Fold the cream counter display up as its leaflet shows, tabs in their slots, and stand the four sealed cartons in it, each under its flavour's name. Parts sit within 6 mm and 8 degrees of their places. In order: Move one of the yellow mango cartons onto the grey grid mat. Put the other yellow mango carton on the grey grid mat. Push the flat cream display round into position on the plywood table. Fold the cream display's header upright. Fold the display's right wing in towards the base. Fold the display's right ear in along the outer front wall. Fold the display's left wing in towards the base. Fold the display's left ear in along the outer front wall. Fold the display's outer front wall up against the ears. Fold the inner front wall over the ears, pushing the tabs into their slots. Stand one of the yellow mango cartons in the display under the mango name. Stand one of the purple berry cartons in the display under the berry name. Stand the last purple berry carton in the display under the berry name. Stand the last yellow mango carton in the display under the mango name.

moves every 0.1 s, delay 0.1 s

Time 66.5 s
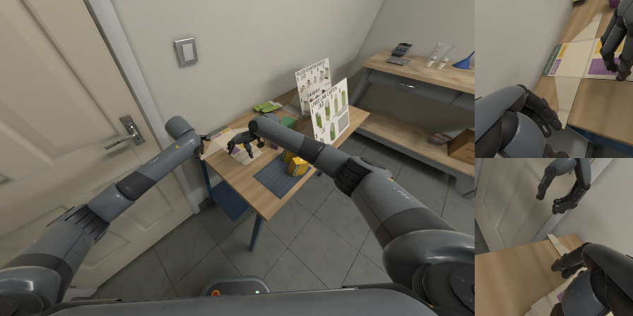C548 R502643382500600499405501531095t517491623i529602625m506603625r482603621e574580304 L454633374501599487505487401029t517476624i526431625m506430624r485430621e406596280

hold
hold
B501500500
B509500500
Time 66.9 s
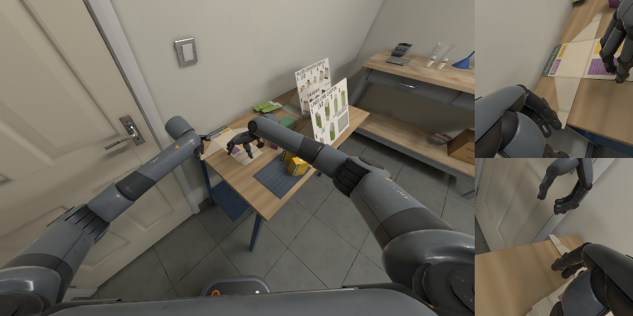C548 R501643382500600499405501531096t517490623i529603625m506603625r482603621e573581304 L454633374501599487505487401030t517476624i526430625m506430624r485430621e406596280

B523500500
L500502503499500500500 B537500500
B546500501
B548500501
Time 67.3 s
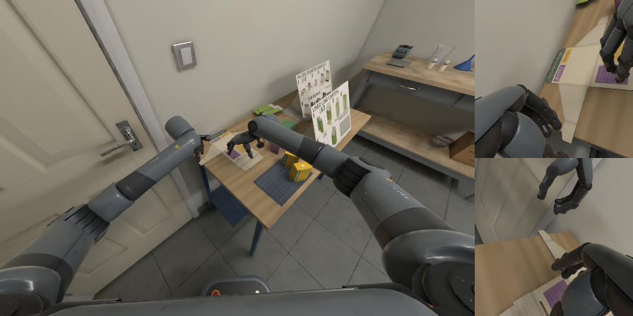C548 R501643383500600500405500531096t517490623i529603625m506603625r482603621e573581303 L454632374501599487505487401030t517476624i526430625m506430624r485430621e406596278

B542500501
B529500501
B513500500
hold
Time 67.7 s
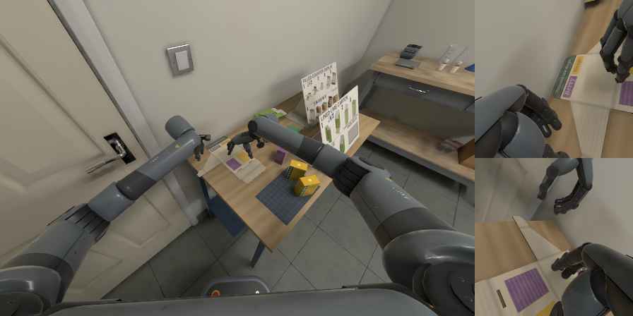C549 R501644381500600499405501531096t517490623i529603625m506603625r482603621e573581301 L454634373501599485505485401030t517476624i526430625m506430624r485430621e406596277

hold
hold
hold
hold
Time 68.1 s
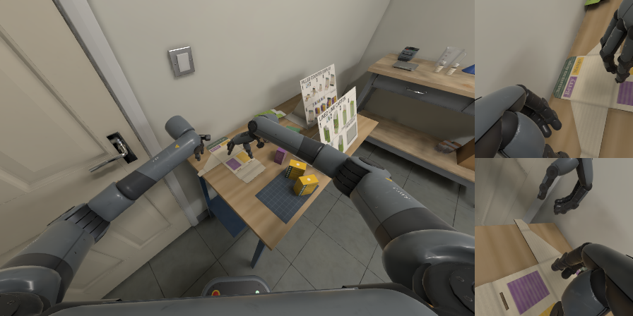C548 R501643383500600500405500531096t517490623i529603625m506603625r482603621e573581306 L454632375501599486505486401030t517476624i526430625m506430624r485430621e406596282

hold
hold
hold
hold
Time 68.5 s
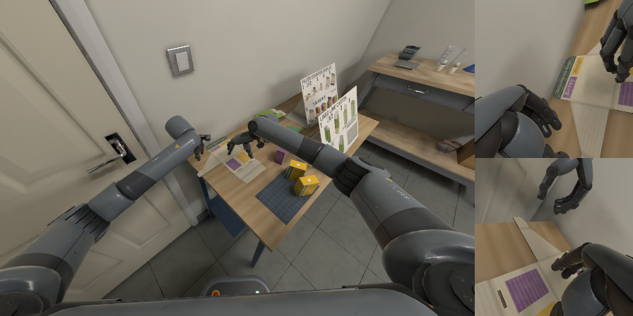C548 R501643382500600499405501531096t517490623i529603625m506603625r482603621e573581304 L454633374501599486505486401030t517476624i526430625m506430624r485430621e406596280

hold
Lt500504501i500496501m500503499
Lt500514502i502485502m500516489r501508497
Lt500526501i502475501m500523472r502523480
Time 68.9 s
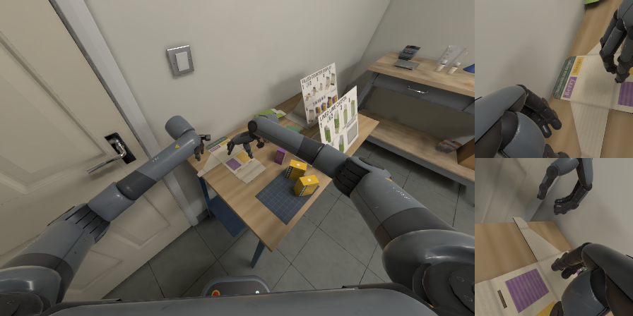C548 R501644382500600499405501531096t517490623i529603625m506603625r482603621e573581304 L454633374501599486505486401032t517478624i526428626m506431624r485430621e406596280

Lt500530498i502474499m500522457r502529459
Lt500524496i502479497r501519454
Lr500507470
Lm500501494r500499487
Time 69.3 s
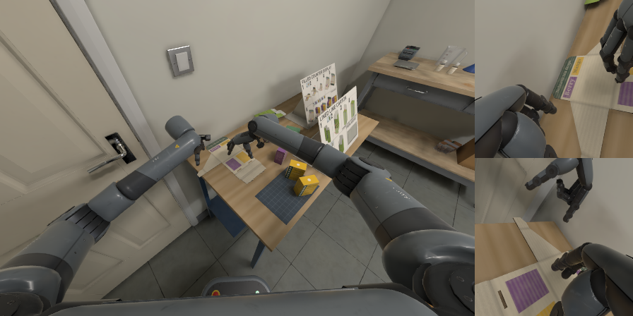C548 R501643382500600499405501531096t517490623i529603625m506603625r482603621e573581304 L454633374501599486505486401066t517510623i529397625m506457581r487460576e406596280

Lm500499495r500500494
hold
hold
R500508500
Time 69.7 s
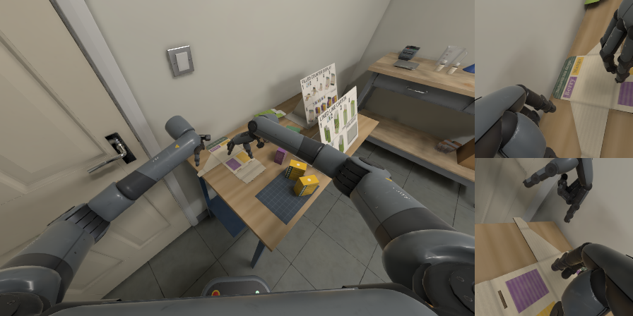C548 R501643382500600499405501531096t517490623i529603625m506603625r482603621e573581304 L454633374501599486505486401070t517513622i529396624m506456575r487460567e406596280

R500518501
R500527501
R500529501
R500522500
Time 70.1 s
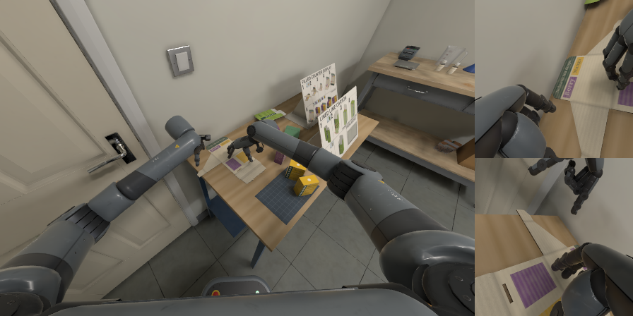C548 R501652382500600499405501531096t517490623i529603625m506603625r482603621e570583304 L454633374501599486505486401070t517513622i529396624m506456575r487460567e406596280

R500512500
hold
hold
hold
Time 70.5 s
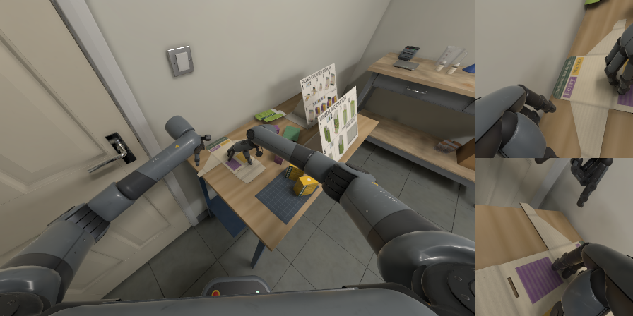C548 R501656383500600500405500531096t517490623i529603625m506603624r482603621e567585304 L454633374501599486505486401070t517513622i529396624m506456575r487460567e406596280

R501504500
hold
R501505500
hold
R501506500
hold
R500505499m500500501
R499505498499501498500
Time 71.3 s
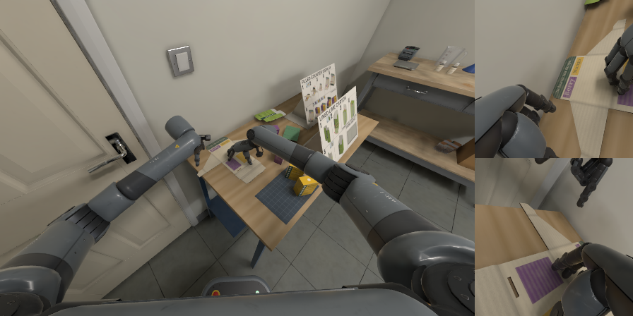C548 R501656383499600501405499530096t517490623i529603625m506603624r482603621e567586304 L454633374501599486505486401070t517513622i529396624m506456575r487460567e406596281

R496505496499502498500
R491505492499504498500
R486505488498505498500
R484505485498506499500m500502501
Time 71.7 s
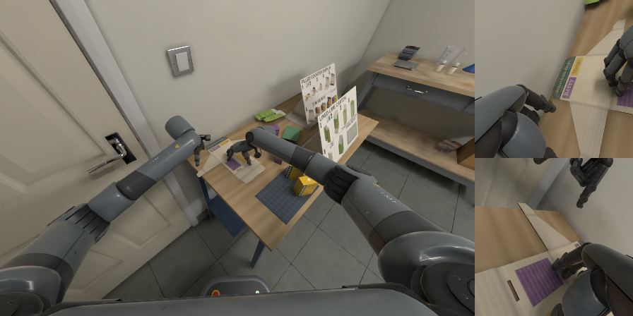C548 R499656382499600501406499534095t517490623i529603625m506602624r482603621e568586303 L454633374501599486505486401070t517513622i529396624m506456575r487460567e406596280

R484505484499507499500
R483505483499507498500m500502501
R483505482498507498500
R484505482498508499500
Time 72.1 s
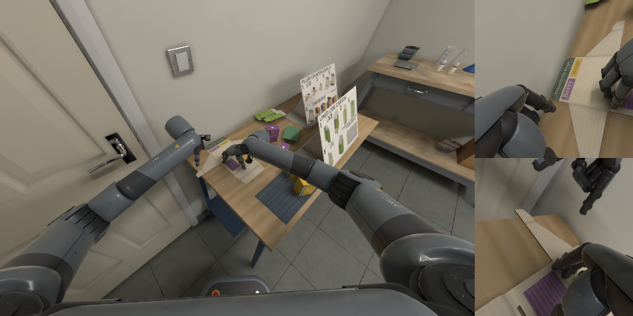C548 R492656376499600501410499544096t517490623i529603625m506603625r482603621e571589300 L454633374501599486505486401070t517513622i529396624m506456575r487460567e406596280

R485505482498508499500
R486505482498508499500
R488505482498508498500
R492505487498506498500m500498500
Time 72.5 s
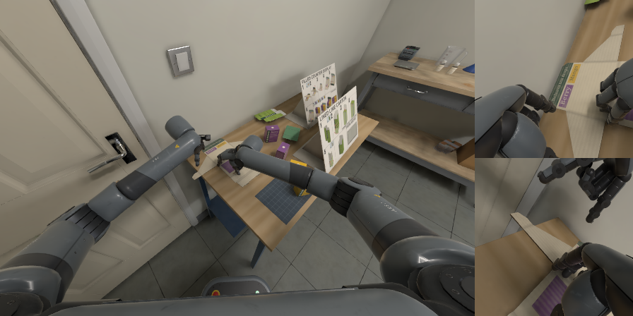C548 R486656369499600501416499555096t517490623i529603625m506605625r482603621e572593297 L454633374501599486505486401070t517513622i529396624m506456575r487460567e406596280

R495505492498503499500m500497500
R498505495m500496500
Rm500495501
hold
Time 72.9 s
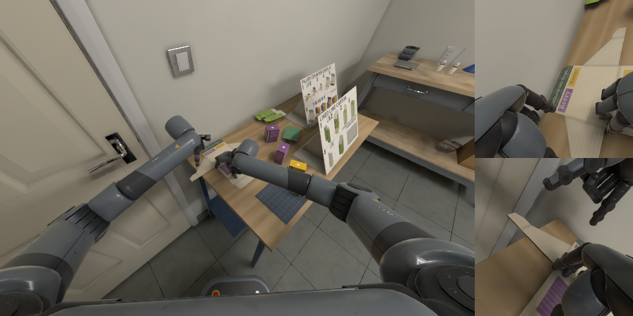C548 R484656366499600501420499560096t517490623i529603625m506606624r482603621e572595295 L454633374501599486505486401070t517513622i529396624m506456575r487460567e406596280

Rm500495501
R500504498499501499500t500501500m500494501
R500505498499502499500
R500504497498504499500m500493502
R499504497498508499500
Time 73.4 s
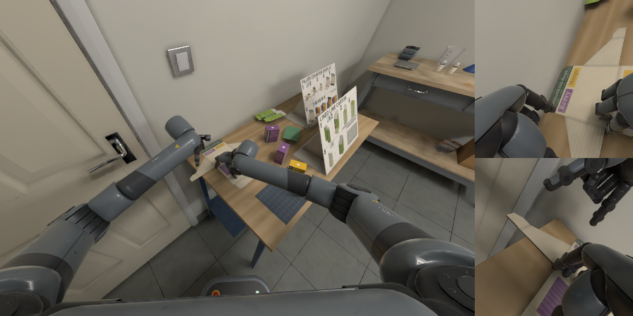C548 R483656366499600501421498561096t516490623i529603625m506605624r482603621e572596295 L454633374501599486505486401070t517513622i529396624m506456575r487460567e406596280

R497505497498512499500m500492502
R498506496498513498500
R498506496498514498500
R499506496498515499500m500493501
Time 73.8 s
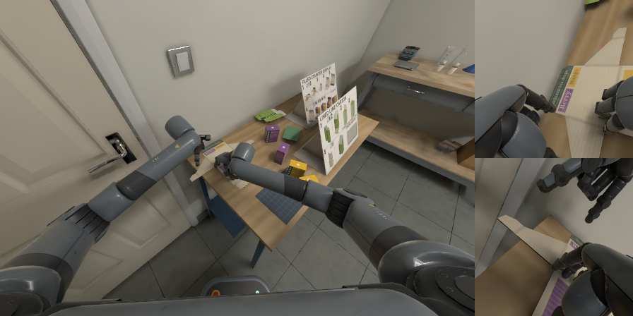C548 R482656365499600501431499572096t516491623i529603625m506604625r482603621e570599293 L454633374501599486505486401070t517513622i529396624m506456575r487460567e406596280

R498505496498515499500
R498505496498515499500m500495501
R498505495499516499500
R499505495499516499500m500496501
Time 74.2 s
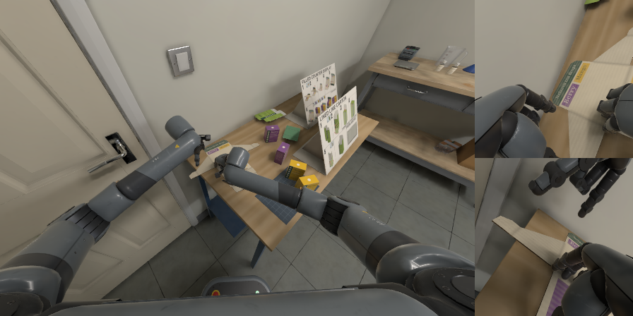C548 R480656363499600501447499585095t517491623i529603625m506602625r482603621e566604289 L454633374501599486505486401070t517513622i529396624m506456575r487460567e406596280

R499505494498515499500m500497501
R499505493498515499500
R499505492498515499500t501500500
R499505491498514499500
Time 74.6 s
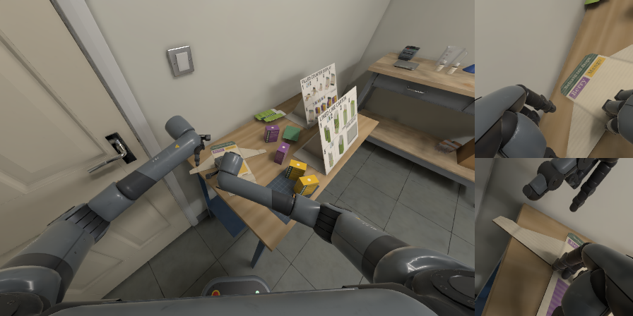C548 R479656361499600501467499594095t517491623i529603625m506602625r482603621e562607286 L454633374501599486505486401070t517513622i529396624m506456575r487460567e406596280

R500506491498514499500t501500499
R501505492498511500500m500496500
R501505494498507500500t500501499
Rt500502500
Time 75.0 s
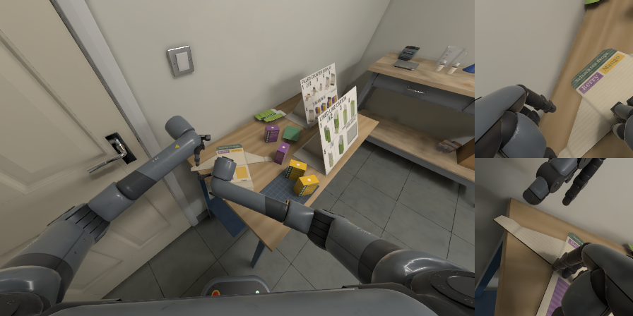C548 R478656358499600501485499599095t517492622i529603625m506604625r482603621e558610283 L454633374501599486505486401070t517513622i529396624m506456575r487460567e406596280

Rt501504501
Rt501504501
Rm500494501
hold
hold
Rm500493502
Rt500503501
Rm500492502
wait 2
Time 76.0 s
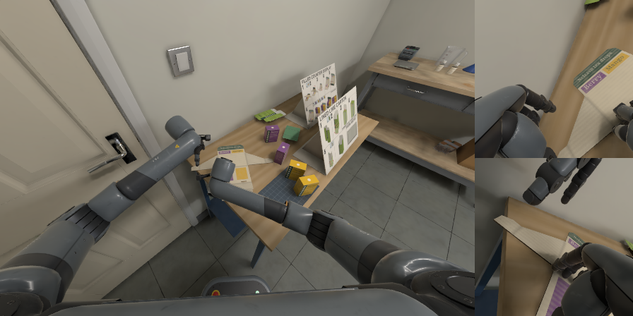C548 R478656357499600501487499599094t517493623i529603625m506604625r482603621e557610283 L454633374501599486505486401070t517513622i529396624m506456575r487460567e406596280

Rm500492501
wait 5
Rm500491500
hold
R501505498
R500505496m500491501
R497505492
R494505486
R492504481
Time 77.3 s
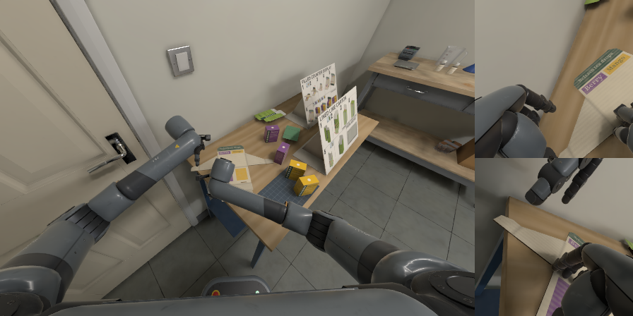C548 R477656356500600500487500599094t517492622i529603625m506603624r482603621e557610283 L454633374501599486505486401070t517513622i529396624m506456575r487460567e406596280

R492505479499501499500
R494505478499502500500m500491502
R497505478498503500500t500503501
R501505478499505500500
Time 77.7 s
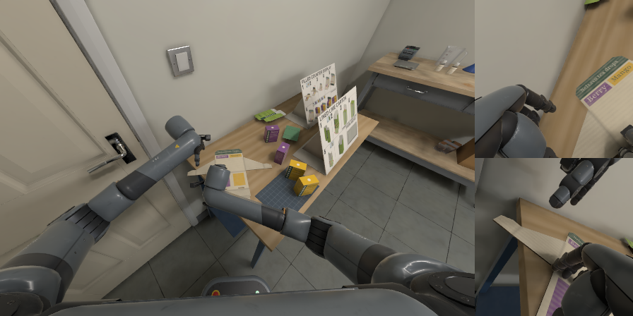C548 R474656348500600501489499599094t517492622i529603625m506603624r482603621e556613279 L454633374501599486505486401070t517513622i529396624m506456575r487460567e406596280

R503505478499506500500
R504505482498505499500t500503500
R503505488498504499500m500492501
R503505493
